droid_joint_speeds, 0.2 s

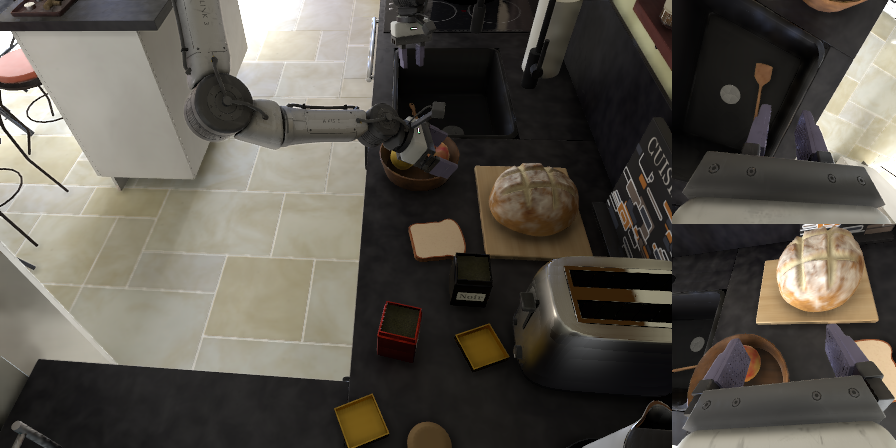R joints 36 34 -81 91 -10 -22 -116, 507 -72 1016, 64 55 -53, 65 -76 0, 94. L joints 34 58 -96 128 15 -56 -134, 259 202 1020, 25 -24 -94, -68 -73 0, 33. Torso joints 643. Base. Camera 835 -825 1729, -43 49 -76, 79 61 -6

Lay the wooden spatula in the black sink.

done
